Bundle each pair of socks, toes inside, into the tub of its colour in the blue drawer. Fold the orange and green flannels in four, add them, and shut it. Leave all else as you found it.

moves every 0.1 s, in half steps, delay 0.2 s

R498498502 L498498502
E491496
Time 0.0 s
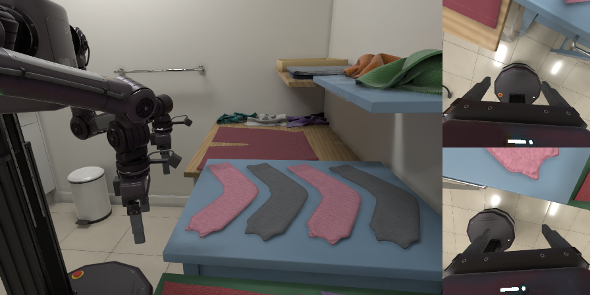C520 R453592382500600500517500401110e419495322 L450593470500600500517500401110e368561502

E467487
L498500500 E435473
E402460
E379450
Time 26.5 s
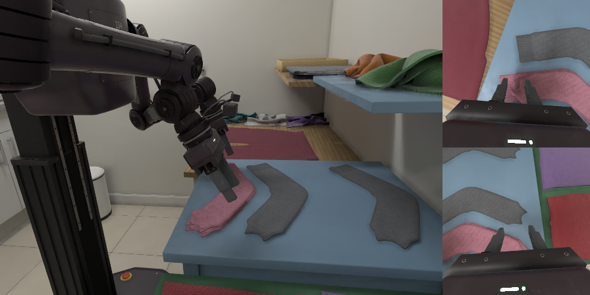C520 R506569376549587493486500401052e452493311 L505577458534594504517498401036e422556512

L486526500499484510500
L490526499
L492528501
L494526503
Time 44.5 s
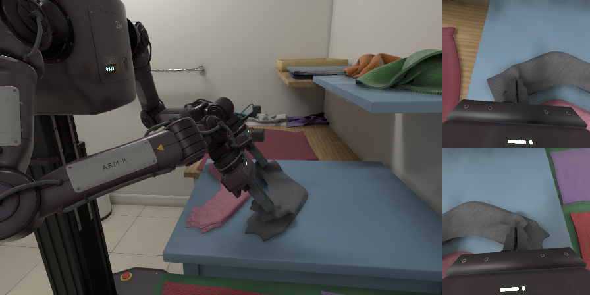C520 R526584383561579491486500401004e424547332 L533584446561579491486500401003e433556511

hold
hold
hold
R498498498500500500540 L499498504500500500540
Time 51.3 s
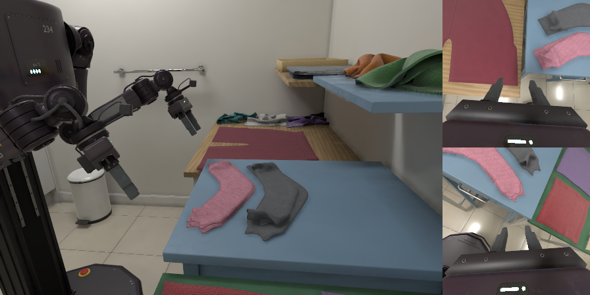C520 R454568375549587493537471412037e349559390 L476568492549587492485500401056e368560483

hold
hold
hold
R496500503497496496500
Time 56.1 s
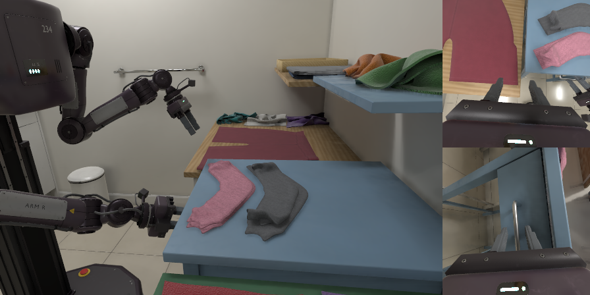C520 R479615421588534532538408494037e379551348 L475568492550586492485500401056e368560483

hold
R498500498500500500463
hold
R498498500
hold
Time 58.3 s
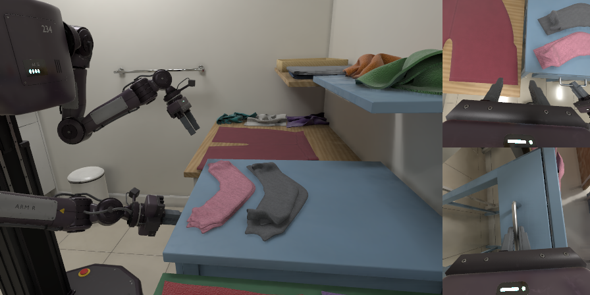C520 R471615422588535532538408495010e374551347 L475568492550586492485500401056e368560483

R456498506
R454498506
R452498507
R448498507
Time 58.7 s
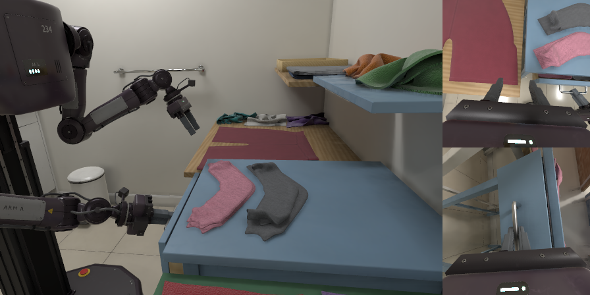C520 R462615423588535532538408495010e370551346 L475568492550586492485500401056e368560483

R445498508
R443498508e481500497
R443498510
R441500510
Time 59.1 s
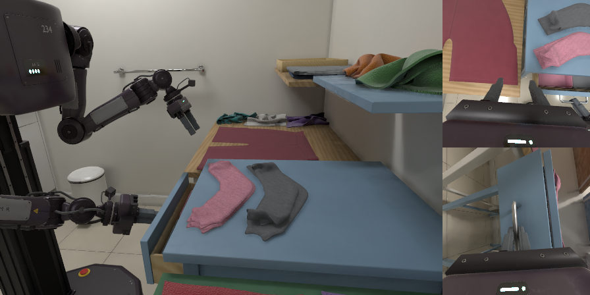C520 R451615425588535532538408495010e364551345 L475568492550586492485500401056e368560483

R443500510
R455500508
R471498506
R484498504
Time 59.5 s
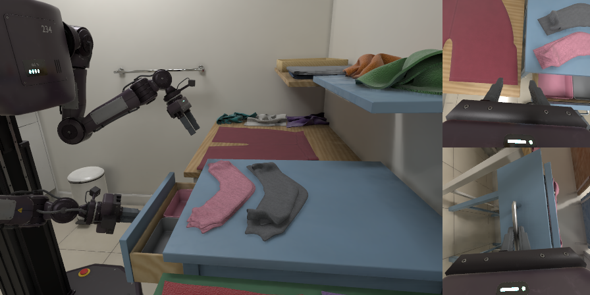C520 R439615426588534532538408495010e359551344 L475568492550586492485500401056e368560483

hold
hold
R492498503
R482500504
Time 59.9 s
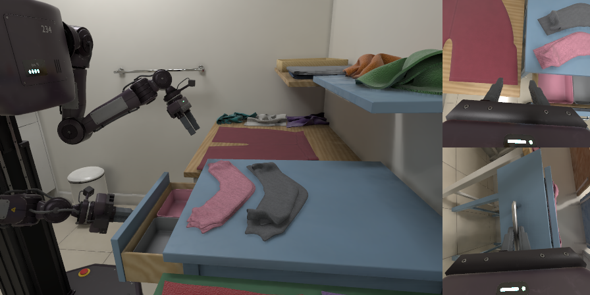C520 R435615427588534532538408495010e357551345 L475568492550586492485500401056e368560483

R468498504
R458500506
R456500506
R456500506
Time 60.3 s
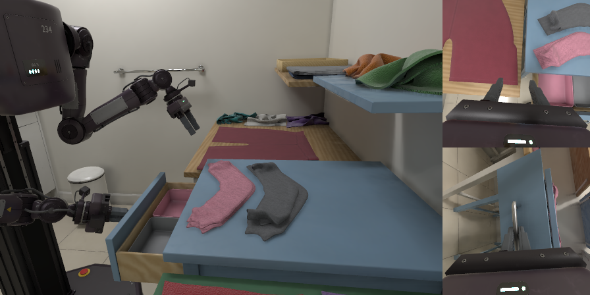C520 R431615427588534532538408495010e356551345 L475568492550586492485500401056e368560483

R458500506
R460500505
R464500505
R468500504
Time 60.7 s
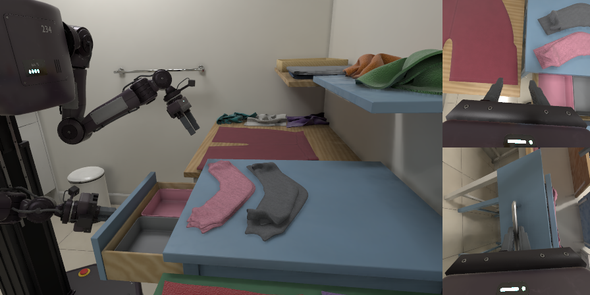C520 R422615429588534532538408495010e351551345 L475568492550586492485500401056e368560483

R472500504
R472500504e496500501
R472500504
R476500503
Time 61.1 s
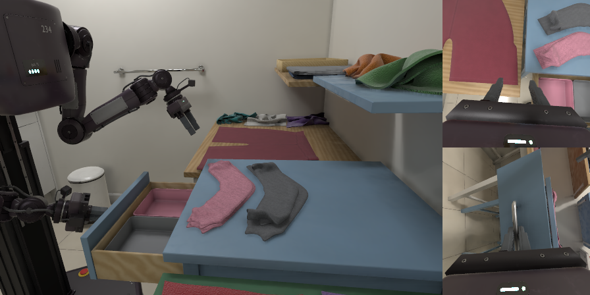C520 R415615429588534532538407495010e348551346 L475568492550586492485500401056e368560483

R478500503
R478500503
R480500503
R484500502
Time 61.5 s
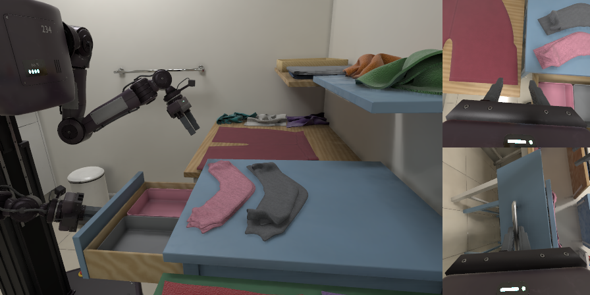C520 R411615430588534532538408495010e346551347 L475568492550586492485500401056e368560483

R490500501
R494500501
hold
hold
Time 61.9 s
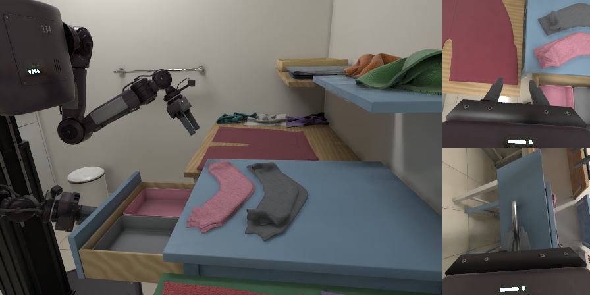C520 R408615430588534532538408495010e345551347 L475568492550586492485500401056e368560484

R496500501502500500507
R494500501
R490500501
R486500502
R484500502
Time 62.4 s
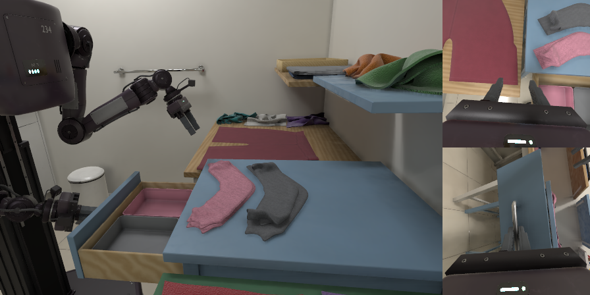C520 R407615430588534532538407495010e345551347 L475568492550586492485500401056e368560484

R484500502
R484500502
R486500502
R490500501
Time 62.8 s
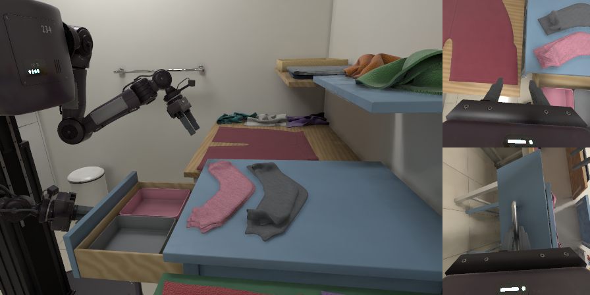C520 R405615431588534532537407495010e343551348 L475568492550586492485500401056e368560484

R492500501
hold
hold
hold
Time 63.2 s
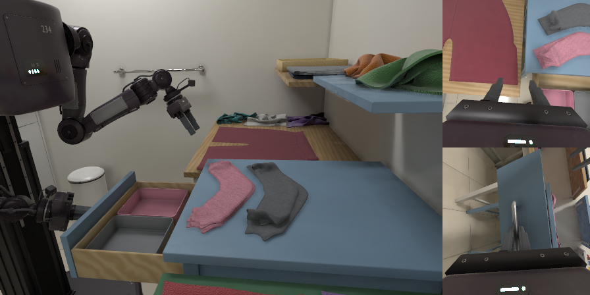C520 R403615431588534532538407495010e343551348 L475568492550586492485500401056e368560484

B496500500
B483500500
B468500500
B458500500
B459500500
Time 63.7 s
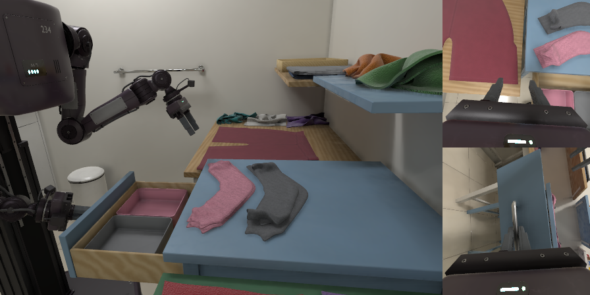C520 R401615431588534532538408495010e340551348 L474568492549587493485500401056e365560484

B469500500
B486500500
hold
hold
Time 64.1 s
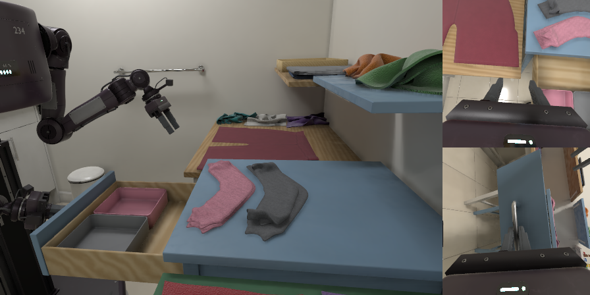C520 R382615434589534532537407495010e323551351 L454567495550586492485500401056e348560486

R506500499500500500500
hold
hold
hold
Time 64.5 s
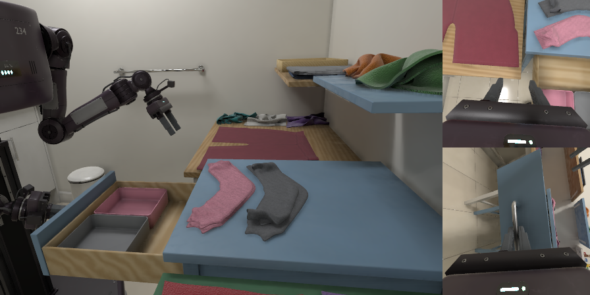C520 R384615434588534532538408495010e323550351 L457568494549587493485500401056e349560486

hold
hold
hold
R498500500500500500518
